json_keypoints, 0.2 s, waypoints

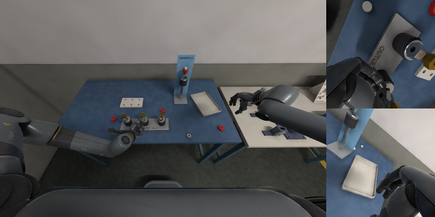R 501 -400 223, 0 1 -100, 100 0 0, 43, tips 16 17 123, 26 77 124, 6 76 124, -13 40 67. L 493 145 91, 93 -36 -2, 0 -5 100, 20, tips 17 -29 123, 25 -66 125, 6 -66 124, -14 -42 57. Base. Head 0 52. Camera 125 0 697, 62 0 -79, 0 -100 0
{"right": {"points": [501.1, -400.9, 343.0, 469.5, -400.1, 223.0, 532.2, -400.3, 222.9], "thumb": [16.5, 17.3, 123.4], "index": [26.3, 76.6, 124.3], "middle": [5.6, 76.2, 124.4], "ring": [-13.1, 40.1, 66.7]}, "left": {"points": [381.6, 189.0, 94.1, 493.3, 144.1, 111.5, 493.2, 146.3, 71.2], "thumb": [16.7, -29.0, 123.3], "index": [25.3, -66.2, 124.6], "middle": [5.6, -65.6, 124.4], "ring": [-13.5, -42.5, 56.7]}, "base": [0.0, 0.0, 0.000], "head": [0.000, 0.907]}

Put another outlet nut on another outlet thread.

{"right": {"points": [501.1, -401.2, 342.8, 469.5, -400.4, 222.9, 532.3, -400.6, 222.8], "thumb": [16.8, 16.7, 123.6], "index": [26.2, 76.6, 124.2], "ring": [-13.2, 40.1, 66.2]}, "left": {"points": [377.3, 164.3, 96.4, 494.1, 134.9, 104.0, 494.4, 140.9, 79.4], "thumb": [18.1, -43.9, 119.4], "index": [24.4, -58.2, 122.6], "middle": [5.6, -57.5, 121.4], "ring": [-13.3, -42.1, 56.9]}}
